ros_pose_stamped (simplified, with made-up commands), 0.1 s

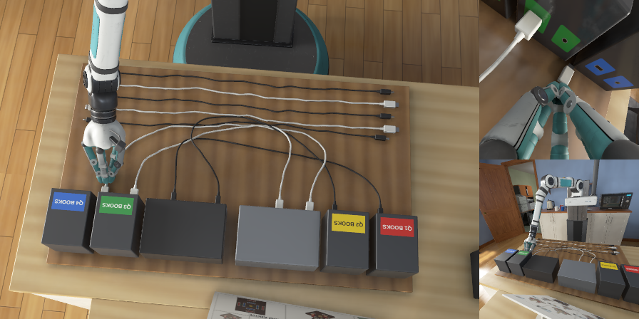R 685 -327 32, 72 0 -69, -21 -95 -22, 2, tips 0 -10 150, 7 -3 151, 7 8 152, -2 5 150, -7 -4 151. Base. Camera 1075 31 1412, -31 -2 -95, -7 100 0
pose: {position: {x: 0.6846, y: -0.3270, z: 0.0322}, orientation: {x: -0.908, y: 0.144, z: -0.390, w: 0.061}}
gripper: {position: 0.0021}
thumb: {thumb_x: 0.0000, thumb_y: -0.0104, thumb_z: 0.1504}
index: {index_x: 0.0071, index_y: -0.0026, index_z: 0.1507}
middle: {middle_x: 0.0075, middle_y: 0.0079, middle_z: 0.1520}
ring: {ring_x: -0.0023, ring_y: 0.0055, ring_z: 0.1499}
little: {little_x: -0.0069, little_y: -0.0037, little_z: 0.1508}
base: {forward: 0.0000, left: 0.0000, turn_left: 0.000}

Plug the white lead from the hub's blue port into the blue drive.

pose: {position: {x: 0.6853, y: -0.3271, z: 0.0275}, orientation: {x: -0.908, y: 0.144, z: -0.388, w: 0.061}}
gripper: {position: 0.0185}
thumb: {thumb_x: 0.0000, thumb_y: 0.0117, thumb_z: 0.1373}
index: {index_x: -0.0187, index_y: 0.0063, index_z: 0.1351}
middle: {middle_x: -0.0115, middle_y: -0.0159, middle_z: 0.1343}
ring: {ring_x: 0.0122, ring_y: -0.0159, ring_z: 0.1349}
little: {little_x: 0.0185, little_y: 0.0058, little_z: 0.1349}
